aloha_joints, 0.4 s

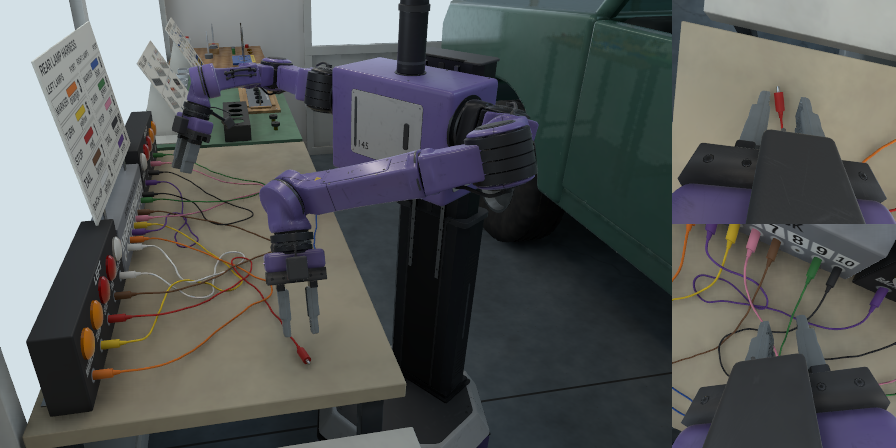R joints 102 110 86 136 -72 -90 53, 398 -411 119, 42 0 -91, -1 -100 0, 30. L joints 107 33 65 98 -71 -106 155, 563 207 61, 28 42 -87, 84 -55 0, 33. Torso joints 710. Base. Camera 1032 766 626, -62 -63 -46, -71 70 0
[1.859, 0.584, 1.126, 1.715, -1.246, -1.843, 2.702, 0.35, 1.781, 1.926, 1.504, 2.371, -1.255, -1.571, 0.932, 0.31, 0.710, 0.000, 0.000, 0.000]

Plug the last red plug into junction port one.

[1.820, 0.493, 1.087, 1.594, -1.155, -1.880, 2.901, 0.32, 1.779, 1.926, 1.501, 2.372, -1.260, -1.567, 0.932, 0.31, 0.712, 0.000, 0.000, 0.000]
